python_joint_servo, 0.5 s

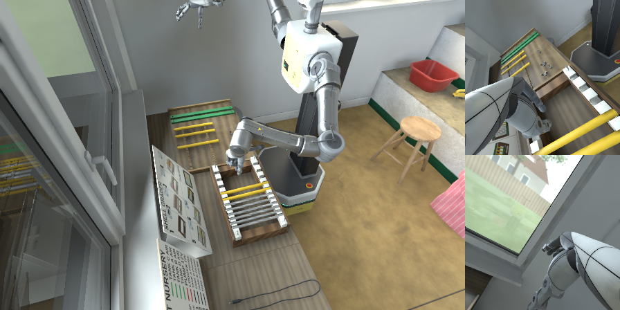R joints -12 128 29 112 -102 43 -115, 589 -353 493, 43 0 -90, 89 -15 43, 104, tips 9 -10 133, 25 112 135, 7 113 135, -11 113 131. L joints 29 68 -21 103 93 -88 -57, 553 442 144, 1 25 -97, -4 97 25, 9, tips 16 -33 134, 16 -69 136, 7 -47 80, -11 -44 71. Torso joints 730. Base. Camera 809 1207 1101, -20 -66 -73, -96 28 0
right.servo_j([-0.218, 2.231, 0.501, 1.946, -1.776, 0.747, -2.004])
right.gripper.move(0.104)
right.move_thumb(0.009, -0.010, 0.133)
right.move_index(0.025, 0.112, 0.135)
right.move_middle(0.007, 0.113, 0.135)
right.move_ring(-0.011, 0.113, 0.131)
left.servo_j([0.511, 1.194, -0.372, 1.804, 1.630, -1.539, -0.998])
left.gripper.move(0.009)
left.move_thumb(0.016, -0.033, 0.134)
left.move_index(0.016, -0.069, 0.136)
left.move_middle(0.007, -0.047, 0.080)
left.move_ring(-0.011, -0.044, 0.071)
torso.move(0.730)
base.move(0.000, 0.000, 0.000)

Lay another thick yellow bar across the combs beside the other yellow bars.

right.servo_j([-0.216, 2.228, 0.501, 1.947, -1.775, 0.748, -2.006])
left.servo_j([0.660, 0.982, -0.478, 1.777, 1.567, -1.520, -0.860])
left.move_thumb(0.016, -0.032, 0.134)
left.move_index(0.016, -0.068, 0.135)
left.move_ring(-0.011, -0.043, 0.071)
